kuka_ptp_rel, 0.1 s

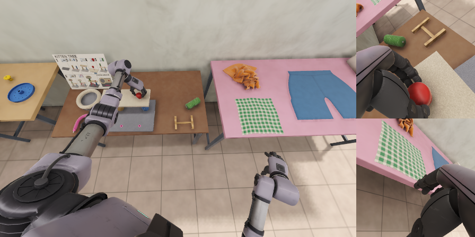R joints -8 20 112 5 -58 5, 469 -390 918, 16 -19 -97, 99 4 15, 96, tips 15 -12 123, 26 105 124, 5 106 125, -16 106 122, -40 102 103. L joints 41 33 46 51 -94 -84, 518 514 908, -14 13 -98, -41 89 17, 36, tips 16 -22 124, 23 -73 125, 5 -73 125, -12 -43 56, -28 -40 51. Torso joints 540. Base. Head 28 67. Camera 212 27 1629, 35 19 -92, 47 -88 0

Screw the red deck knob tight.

L: PTP_REL {A1 -0.55, A2 0.14, A3 0.87, A4 0.34, A5 0.30, A6 1.31}
L: GRIP(37.2)
